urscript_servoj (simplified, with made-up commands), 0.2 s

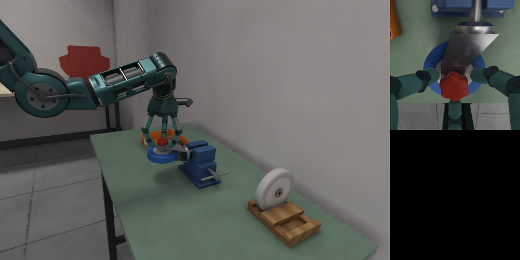R joints -7 26 82 34 -87 124, 543 120 148, -1 -1 -100, -37 -93 1, 47, tips 0 -32 152, 27 16 152, -27 16 152. Torso joints 826. Base. Camera 367 -528 446, 38 85 -36, 92 -38 6
servoj([-0.1259, 0.4609, 1.4275, 0.5944, -1.5244, 2.1585])
rq_move(175)
set_thumb([0.000, -0.032, 0.152])
set_index([0.027, 0.016, 0.152])
set_middle([-0.027, 0.016, 0.152])
set_torso([0.826])
set_base([0.000, 0.000, 0.0000])

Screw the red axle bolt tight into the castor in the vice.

servoj([-0.1066, 0.5749, 1.2249, 0.7099, -1.7587, 1.7220])
rq_move(184)
set_thumb([0.000, -0.031, 0.152])
set_index([0.026, 0.015, 0.152])
set_middle([-0.025, 0.015, 0.152])
set_base([0.000, 0.000, 0.0001])
